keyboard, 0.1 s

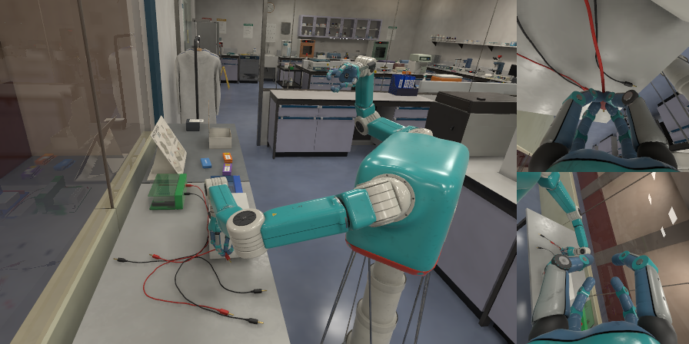R 285 162 1177, -66 21 -72, -74 -32 59, 39, tips 0 -27 123, 26 0 123, 0 26 123, -26 0 123. L -80 679 860, 15 95 -27, 30 21 93, 7, tips 0 7 121, 7 0 122, 0 -13 123, -14 0 123. Base. Camera 813, 2 41 91, 100 -5 0

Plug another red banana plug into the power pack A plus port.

L> d9 r7 w4 e7 x7 thumb 0 -1 0 index -2 0 -1 middle 0 2 -2 ring 2 0 -1
